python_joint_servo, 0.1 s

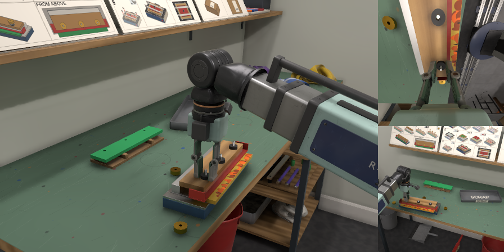R joints 9 103 39 39 0 -104 -104, 566 -84 83, 0 0 -100, -100 -8 0, 21. Torso joints 495. Base. Camera 235 565 469, 47 -81 -36, -86 -51 3
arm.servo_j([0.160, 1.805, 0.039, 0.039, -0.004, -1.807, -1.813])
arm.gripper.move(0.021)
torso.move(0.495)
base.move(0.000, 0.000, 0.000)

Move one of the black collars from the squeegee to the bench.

arm.servo_j([0.160, 1.823, 0.040, 0.040, -0.004, -1.825, -1.813])
arm.gripper.move(0.015)
